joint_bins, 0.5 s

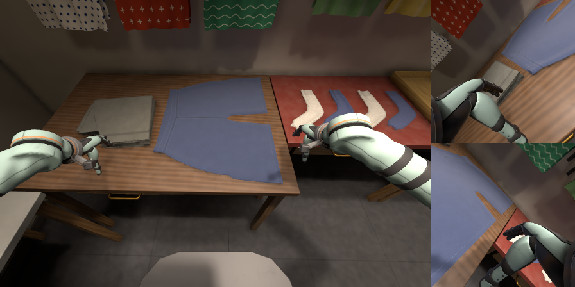R joints 31 62 -28 121 64 -91 78, 481 -270 882, 0 0 -100, 100 0 0, 81, tips 13 -10 103, 18 89 104, 3 90 105. L joints 12 73 -15 124 65 -75 67, 441 347 875, 0 0 -100, -100 0 0, 81, tips 13 10 103, 18 -89 104, 3 -90 105. Torso joints 238. Base. Head 0 46. Camera 142 1 1354, 59 0 -80, 0 -100 0

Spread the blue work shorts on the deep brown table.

128 128 128 129 128 128 129 255 128 128 128 128 128 128 128 128 128 127 129 129 129 128 128 128 255 128 128 128 128 128 128 128 128 128 128 199 127 125 128 128
